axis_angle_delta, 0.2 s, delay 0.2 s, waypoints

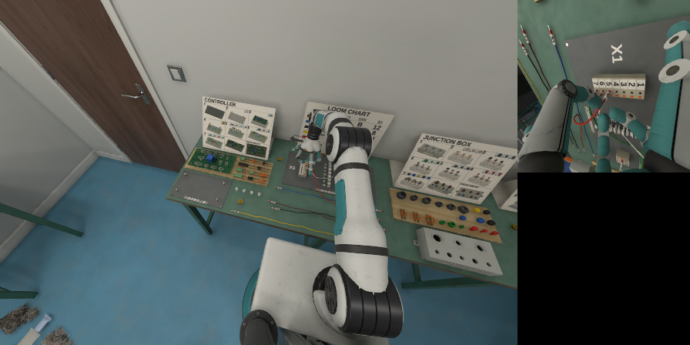R 665 108 936, -35 -2 -94, 44 -88 -15, 18, tips 0 -17 133, 112 -36 130, 10 13 132, -10 14 133, -113 -37 129. Base. Camera 13 206 1760, 53 14 -84, 25 -97 0

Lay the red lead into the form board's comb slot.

position: 0.5 0.3 4.0; rotation: 0.09 -0.94 0.32 15.6; gripper: 1.7; thumb: 0.0 0.0 0.0; index: 0.0 0.0 0.0; middle: 0.0 0.0 0.0; ring: 0.0 0.0 0.0; little: 0.0 0.0 0.0
base: 0.0 0.1 0.0
